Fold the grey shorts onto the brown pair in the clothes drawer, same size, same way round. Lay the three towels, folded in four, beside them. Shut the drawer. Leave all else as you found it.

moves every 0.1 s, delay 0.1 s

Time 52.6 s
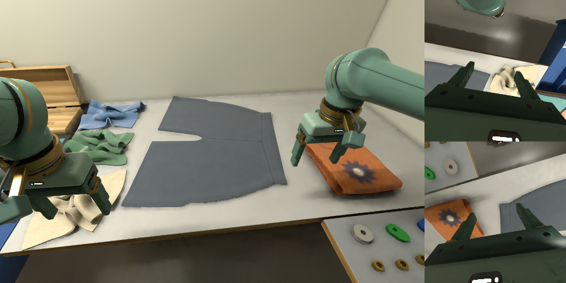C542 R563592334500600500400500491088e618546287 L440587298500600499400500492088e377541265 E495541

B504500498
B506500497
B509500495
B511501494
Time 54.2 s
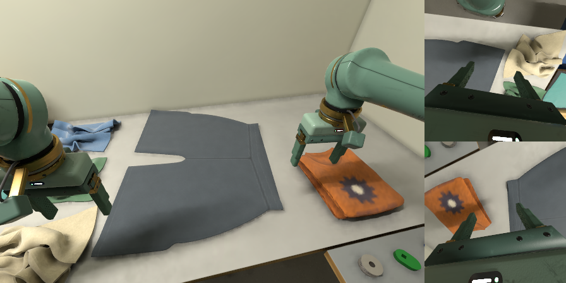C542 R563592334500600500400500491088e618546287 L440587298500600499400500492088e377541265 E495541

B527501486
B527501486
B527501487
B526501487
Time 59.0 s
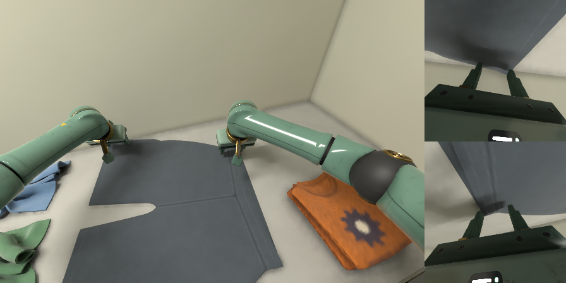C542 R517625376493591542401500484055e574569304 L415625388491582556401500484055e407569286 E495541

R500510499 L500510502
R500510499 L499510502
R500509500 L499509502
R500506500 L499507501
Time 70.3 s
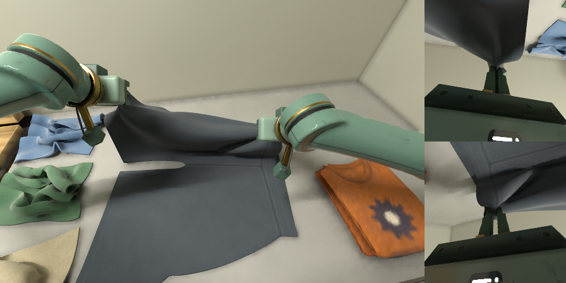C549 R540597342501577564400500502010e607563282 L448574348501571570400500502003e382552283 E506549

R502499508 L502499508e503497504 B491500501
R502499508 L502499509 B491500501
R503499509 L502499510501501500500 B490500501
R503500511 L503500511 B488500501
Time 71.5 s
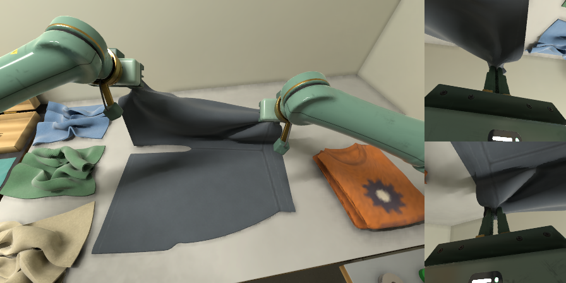C549 R544597358502577564400500503010e604562285 L452574366502571570400500503003e390553292 E506549

R504499515 L504499517 B483500502
R504499515 L504499517 B483500502
R504499514 L504498516501501500500 B483500502
R504499515 L504499516 B483500502
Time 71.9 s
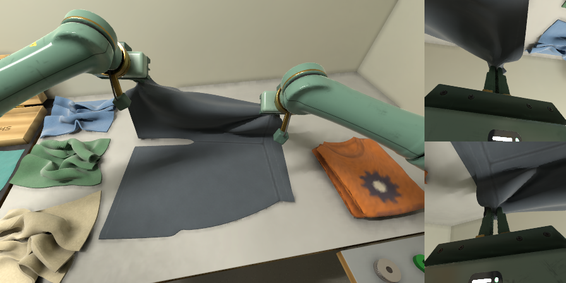C549 R545597364503577564400500504010e602562286 L453574372502571571400500504003e394554294 E506549

R504499516 L504499516 B483500502
R504498515501501500500 L504498516 B483500502
R504499515 L504499516 B483500502
R504499515 L504499516 B483500502
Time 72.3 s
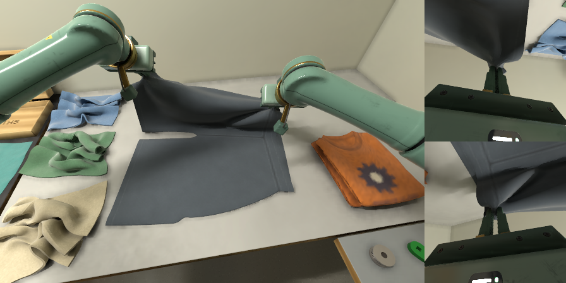C549 R547597372503577564400500505010e599561288 L455574381503571571400500504003e399554299 E506549

R504499515 L504499516500501500500 B483500502
R504499514 L504499515 B484500502
R504499513500501500500e494494505 L504499515 B485500502
R504499514 L504499515 B485500502
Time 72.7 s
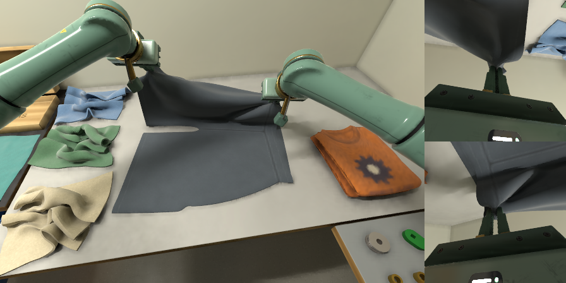C549 R549597378503577564400500505010e596560289 L457574387503571570400500505003e404554301 E506549

R504499513 L503499514 B485500502
R503499512 L504499513 B486500502
R504498511 L503499512501501500500 B487500502
R504499511 L503500513 B487500502
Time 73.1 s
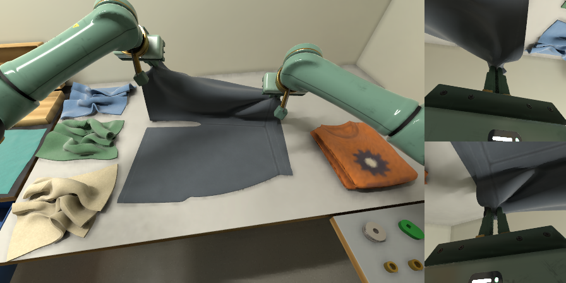C549 R550597384504577564400500506010e593559291 L459574393504571570400500506003e409554303 E506549

R503499510 L503499511 B488500501
R503499509 L503498510 B489500501
R503499509500501500500 L503498509 B490500502
R502499508 L503499508 B491500502
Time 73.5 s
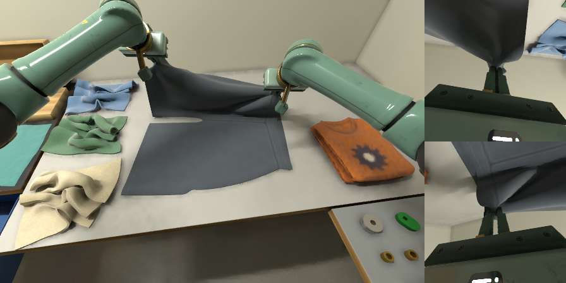C549 R551597388504577564400500506010e589558293 L460574398504571571400500506003e413553305 E506549

R501498507 L502499507 B492500501
R502499506 L502499507 B492500500
R502499505 L501499506500501500500 B493500500
R502499504 L501499504 B495500501
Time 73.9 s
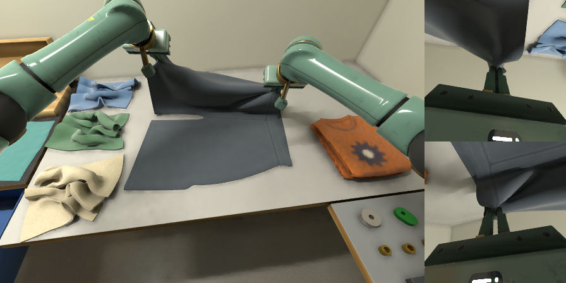C549 R552597391504577564400500506010e587557294 L461574402504571571400500507003e416552306 E506549

R501499503 L501499503 B496500501
R500500502 L501500503 B497500501
R500499501
B499500500
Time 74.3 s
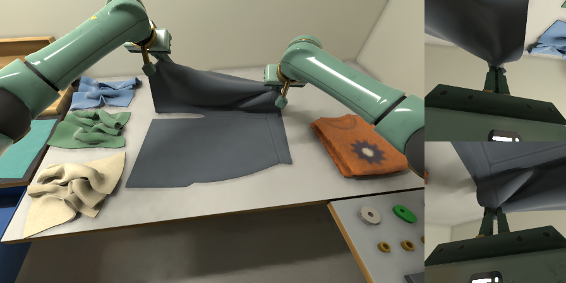C549 R553597392504577564400500507010e586557294 L461574403505571571400500507003e418552307 E506549

hold
hold
hold
hold
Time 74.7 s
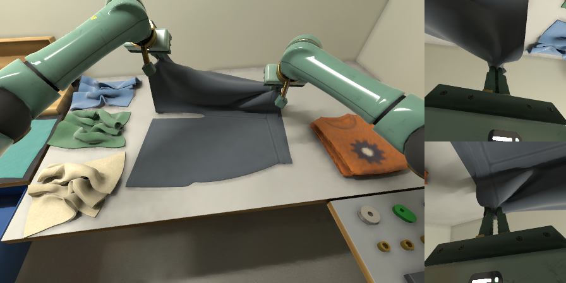C549 R552597392504577564400500506010e586557294 L461574403505571571400500507003e418552307 E506549

hold
hold
hold
hold
hold
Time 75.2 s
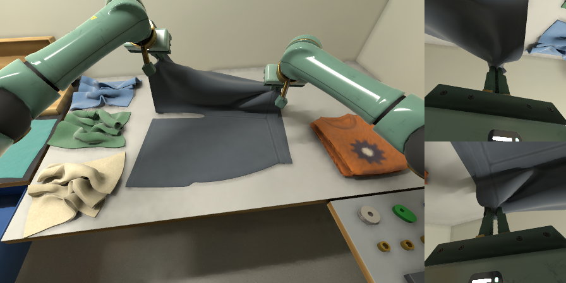C549 R553597392504577564400500506010e586557294 L461574403505571571400500507003e417552307 E506549

hold
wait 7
R499496491501500500500 L499494485
R499494482502500500500 L497490471501500500500
R500495478502500500500 L496492463
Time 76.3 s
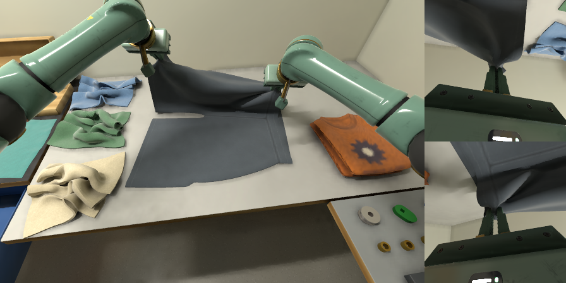C549 R552596389504576565400500506010e590558292 L461572397505570571400500507003e412553305 E506549

R499499478502500500500 L497500463501500500500
R499503479 L497507465
R499506479501500500500 L497511465
R500506480502500500500 L497513466500500499500
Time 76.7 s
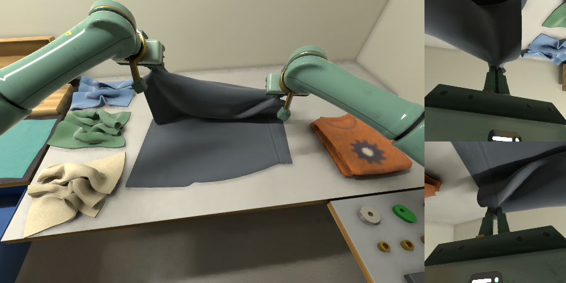C549 R552597380504574567400500506010e597561288 L459574382505569572400499507003e402556299 E506549

R500507480502500499500 L497515466
R499508481502500499500 L497517467500500500500
R499510481502500500500 L497518468501500500500
R500510482 L498519469e484505485
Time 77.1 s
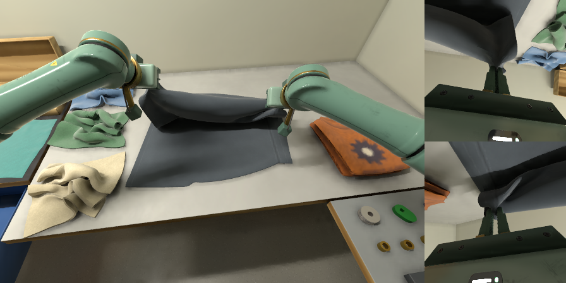C549 R552600371504572570400500506010e602565284 L458582368505568573400500507003e394560292 E506549

R500511482502500500500 L498520469
R500511482 L497521470500500500500
R499511482502500500500e508506492 L497522470501500500500
R500511482502501500500 L497521470
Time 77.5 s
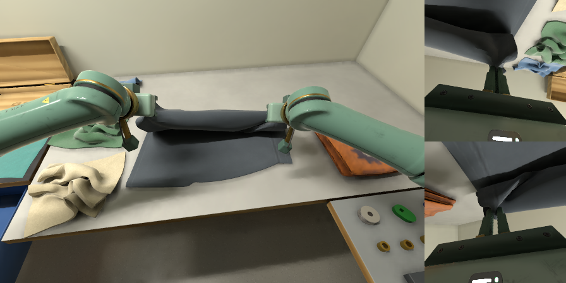C549 R551605364504570571400500506010e606568280 L457591355505567574400500507003e388563286 E506549

R500512482502500500500 L497522471
R500512483502500499500 L497522471501500500500
R499512483502500499500 L497522472
R500512483 L497523472
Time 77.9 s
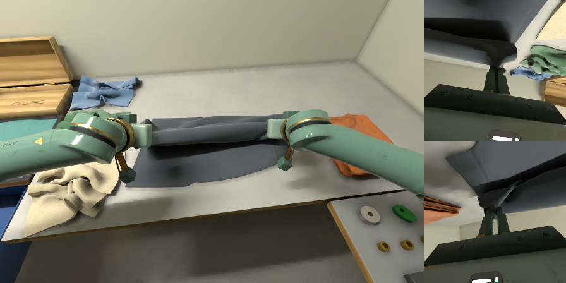C549 R551611356505568573400500506010e609572275 L456601342506566575400501507003e384568279 E506549

R500512484502501500500 L497523472501500501500
R500513484502501500500 L497523472
R500513483502500500500 L497524472501499500500e495508486
R501513483502500500500 L497524473e495507487
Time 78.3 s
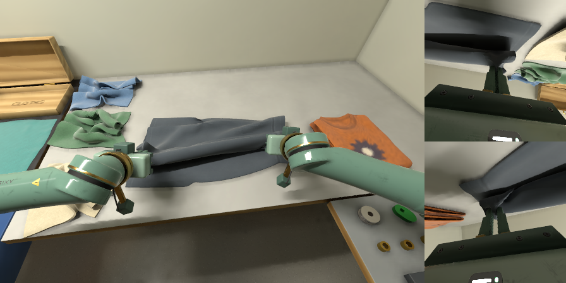C549 R551616349505566575400500506010e611576271 L455611331505565576400500507003e382572272 E506549

R501513485502500500500 L497523475501500500500
R501508491 L498515483
R501502497
R502500500500501499500
